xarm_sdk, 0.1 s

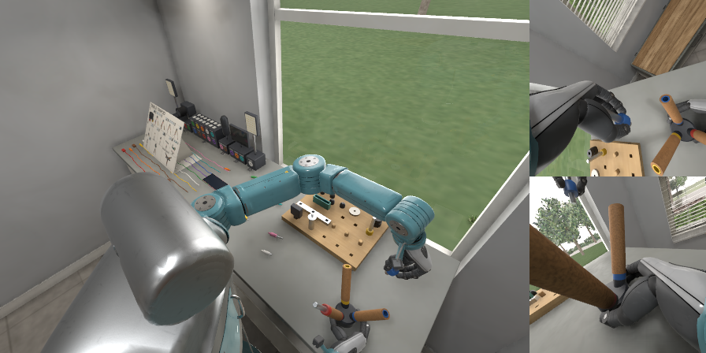R 459 156 17, -3 93 -36, 100 3 0, 60, tips 15 9 124, 24 85 126, 7 84 125. L 558 195 233, -33 17 -93, -93 9 35, 19, tips 16 -30 124, 25 -63 125, 6 -64 125. Base. Camera 286 -167 863, -11 75 -65, 99 9 -6
right.set_servo_cartesian([458.5, 156.0, 16.8, 179.8, -68.6, 92.0])
right.set_gripper_position(533)
right.move_thumb(14.8, 9.1, 124.2)
right.move_index(24.3, 84.9, 125.8)
right.move_middle(7.0, 83.6, 125.5)
left.set_servo_cartesian([557.9, 195.2, 232.8, 159.6, 7.2, -98.2])
left.set_gripper_position(165)
left.move_thumb(15.5, -29.7, 123.9)
left.move_index(24.7, -62.6, 125.1)
left.move_middle(6.1, -64.1, 124.9)
base.move(0.0, 0.0, 0.0)

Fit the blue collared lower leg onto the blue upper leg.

right.set_servo_cartesian([458.4, 156.0, 17.0, 179.7, -68.6, 92.1])
right.set_gripper_position(398)
right.move_thumb(15.7, 28.3, 122.2)
right.move_index(23.6, 75.8, 125.5)
right.move_middle(6.6, 73.6, 124.2)
left.set_servo_cartesian([558.7, 143.8, 221.3, 156.2, 7.0, -102.9])
left.set_gripper_position(35)
left.move_thumb(16.5, -48.6, 117.8)
left.move_index(22.9, -53.8, 122.2)
left.move_middle(6.3, -55.0, 120.9)
